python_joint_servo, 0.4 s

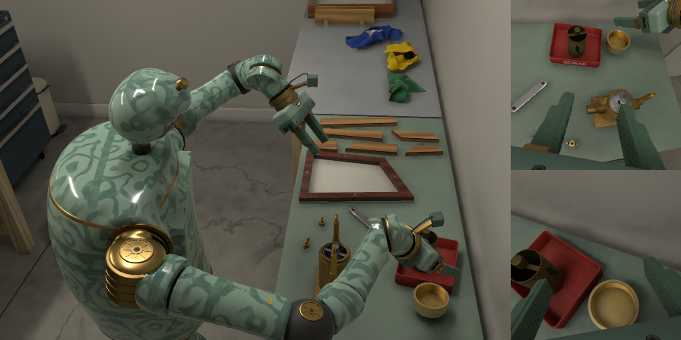R joints 83 24 -85 80 64 -58 -120, 672 -59 181, 68 30 -67, 39 -92 -2, 91. L joints 91 54 -55 133 -133 106 12, 433 162 367, 56 -32 -77, -51 -86 0, 44. Torso joints 374. Base. Camera 282 -943 1104, 0 81 -59, 100 -4 -7
right.servo_j([1.456, 0.422, -1.482, 1.396, 1.120, -1.004, -2.087])
right.gripper.move(0.091)
left.servo_j([1.596, 0.944, -0.960, 2.315, -2.323, 1.853, 0.208])
left.gripper.move(0.044)
torso.move(0.374)
base.move(0.000, 0.000, 0.000)

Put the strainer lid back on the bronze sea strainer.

right.servo_j([1.313, 0.394, -1.511, 1.286, 0.936, -0.822, -2.115])
right.gripper.move(0.098)
